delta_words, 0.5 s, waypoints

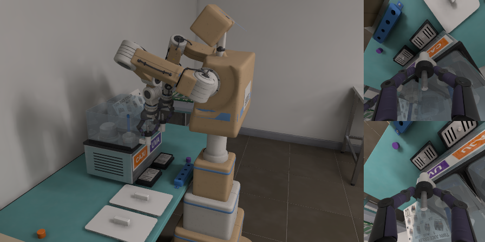R -89 597 1508, -13 96 25, -88 0 -47, 35, tips 0 -27 146, 0 25 147. L -152 598 1336, -13 96 25, -88 0 -47, 35, tips 0 26 146, 0 -25 146. Base. Camera 868, 1 37 93, 100 -3 0

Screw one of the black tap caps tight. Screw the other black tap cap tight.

R away 1 ccw 42 open 8t500497500i500504500 L right 1 away 1 ccw 42 open 7t500503500i500497500 B500500500
